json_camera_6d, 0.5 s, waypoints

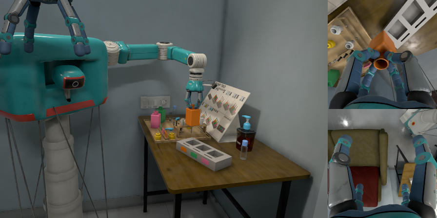R -193 -105 396, -3 97 26, 54 -20 82, 126, tips 0 -73 123, 72 0 123, 0 72 123, -72 0 123. L 144 -14 1110, -4 97 26, 49 24 -84, 20, tips 0 14 122, 16 0 122, 0 -20 123, -17 0 122. Base. Camera 1222, 3 -97 -26
{"right": {"position": [-0.193, -0.105, 0.396], "rotation": [-0.844, -0.163, 0.511, 0.535, -0.199, 0.821], "gripper": 0.126, "thumb": [0.000, -0.073, 0.123], "index": [0.072, 0.000, 0.123], "middle": [0.000, 0.072, 0.123], "ring": [-0.072, 0.000, 0.123]}, "left": {"position": [0.144, -0.014, 1.110], "rotation": [0.869, -0.095, 0.486, 0.493, 0.241, -0.836], "gripper": 0.020, "thumb": [0.000, 0.014, 0.122], "index": [0.016, 0.000, 0.122], "middle": [0.000, -0.020, 0.123], "ring": [-0.017, 0.000, 0.122]}, "base": [0.000, 0.000, 0.000]}

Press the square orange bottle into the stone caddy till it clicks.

{"right": {"position": [-0.193, -0.105, 0.396], "rotation": [-0.844, -0.164, 0.511, 0.536, -0.199, 0.821], "gripper": 0.126, "thumb": [0.000, -0.073, 0.123], "index": [0.072, 0.000, 0.123], "middle": [0.000, 0.072, 0.123], "ring": [-0.072, 0.000, 0.123]}, "left": {"position": [0.141, 0.045, 1.062], "rotation": [0.788, -0.129, 0.602, 0.615, 0.225, -0.756], "gripper": 0.005, "thumb": [0.000, -0.012, 0.105], "index": [-0.018, -0.002, 0.095], "middle": [0.000, 0.019, 0.093], "ring": [0.018, -0.002, 0.095]}, "base": [0.000, 0.000, 0.000]}
